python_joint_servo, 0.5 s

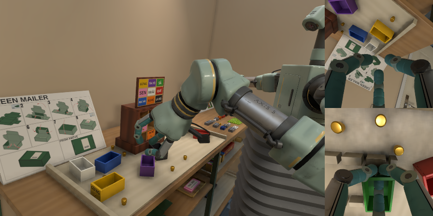R joints 79 55 -94 88 111 -92 -70, 514 -369 48, 0 -1 -100, -67 75 0, 8, tips 0 -12 146, 8 4 147, -13 7 147. L joints 43 71 -24 111 108 -88 6, 522 381 240, 55 -31 -77, -45 67 -59, 24, tips 0 20 147, 17 -10 147, -17 -10 147. Torso joints 373. Base. Camera 388 837 456, 22 -95 -24, -97 -24 9
right.servo_j([1.385, 0.952, -1.643, 1.541, 1.941, -1.607, -1.216])
right.gripper.move(0.008)
right.move_thumb(0.000, -0.012, 0.146)
right.move_index(0.008, 0.004, 0.147)
right.move_middle(-0.013, 0.007, 0.147)
left.servo_j([0.743, 1.231, -0.421, 1.936, 1.883, -1.539, 0.096])
left.gripper.move(0.024)
left.move_thumb(0.000, 0.020, 0.147)
left.move_index(0.017, -0.010, 0.147)
left.move_middle(-0.017, -0.010, 0.147)
torso.move(0.373)
base.move(0.000, 0.000, 0.000)

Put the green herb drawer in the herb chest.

right.servo_j([1.423, 0.959, -1.643, 1.560, 1.978, -1.650, -1.199])
right.gripper.move(0.017)
right.move_thumb(0.000, 0.012, 0.132)
right.move_index(-0.018, -0.011, 0.125)
right.move_middle(0.016, -0.010, 0.125)
left.servo_j([0.742, 1.231, -0.421, 1.936, 1.883, -1.538, 0.096])
left.gripper.move(0.023)
left.move_thumb(0.000, 0.020, 0.146)
